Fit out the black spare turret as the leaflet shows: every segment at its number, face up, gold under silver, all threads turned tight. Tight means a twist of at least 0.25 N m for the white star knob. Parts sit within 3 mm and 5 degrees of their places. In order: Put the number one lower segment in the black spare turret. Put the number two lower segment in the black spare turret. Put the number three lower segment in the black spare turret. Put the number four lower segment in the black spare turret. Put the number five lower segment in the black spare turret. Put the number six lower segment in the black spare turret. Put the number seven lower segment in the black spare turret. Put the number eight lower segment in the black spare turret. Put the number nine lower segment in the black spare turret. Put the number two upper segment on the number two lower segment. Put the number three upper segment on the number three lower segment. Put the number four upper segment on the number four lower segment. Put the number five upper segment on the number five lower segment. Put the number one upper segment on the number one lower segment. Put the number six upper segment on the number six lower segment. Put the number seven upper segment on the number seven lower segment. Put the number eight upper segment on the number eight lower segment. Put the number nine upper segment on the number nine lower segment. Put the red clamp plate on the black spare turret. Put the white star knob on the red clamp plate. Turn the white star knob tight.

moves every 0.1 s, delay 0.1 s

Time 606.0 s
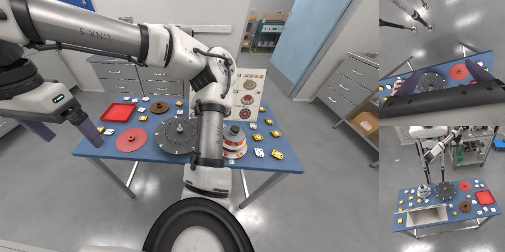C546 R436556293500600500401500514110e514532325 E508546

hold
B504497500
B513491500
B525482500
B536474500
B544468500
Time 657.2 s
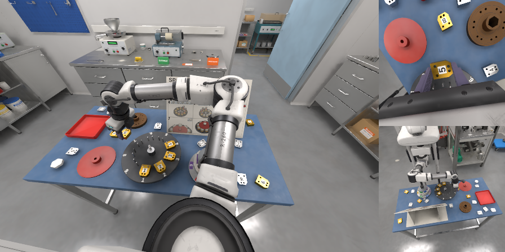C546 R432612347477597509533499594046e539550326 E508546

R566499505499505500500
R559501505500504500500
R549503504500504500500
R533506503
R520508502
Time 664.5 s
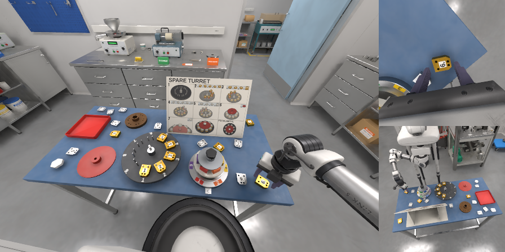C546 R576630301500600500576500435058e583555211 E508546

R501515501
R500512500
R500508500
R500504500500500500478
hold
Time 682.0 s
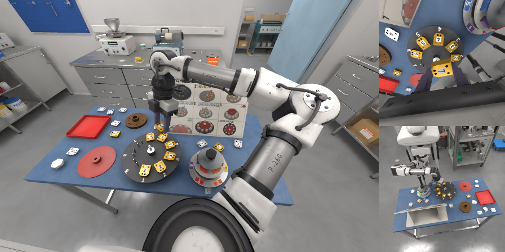C546 R466594338485597482575499433046e555546315 E508546

R440545513500493501500
R448540509500494501500
R463530506501495501500
R476519503
R488509502
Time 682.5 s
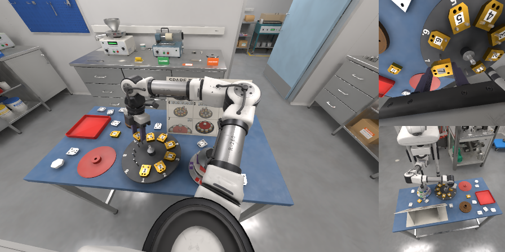C546 R440614343486597480582500442046e534554329 E508546

hold
R499500500500499500500
R500500500
hold
hold
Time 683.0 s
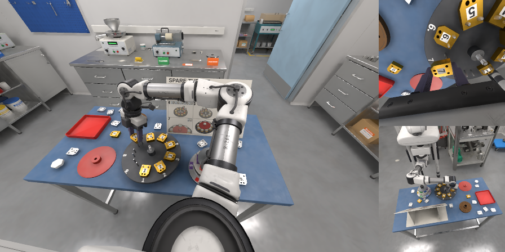C546 R438616343486597481582500443046e533554330 E508546

R501501499
R501503499
R501505499
R501505499
R500505499
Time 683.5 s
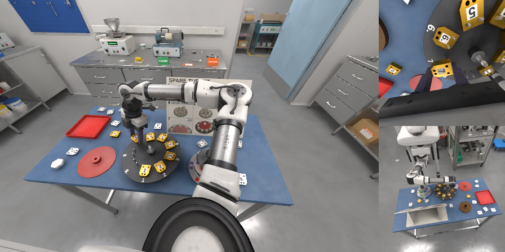C546 R438618343486597480582500443046e534555330 E508546

R500505500
R500505500
R500505500
R500505500
R500506500
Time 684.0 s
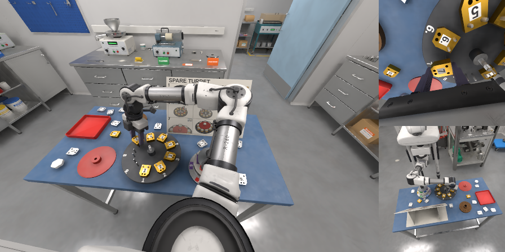C546 R438621343486597481582500443046e534556330 E508546

R500506500
R500505500
R500504500
R500505500
R500506500
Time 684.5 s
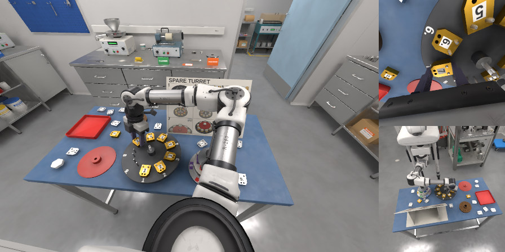C546 R438624343486597481582500443046e534558331 E508546

R500505500
R500505500
R500504500
hold
R500500500
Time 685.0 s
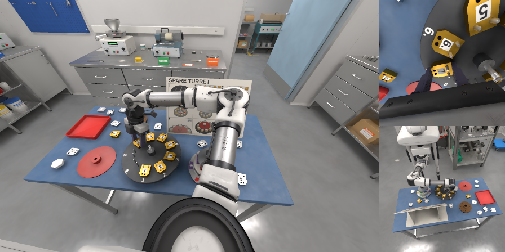C546 R438626343486597480582500443046e533559331 E508546

hold
hold
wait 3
R500500500500500500512
hold
hold
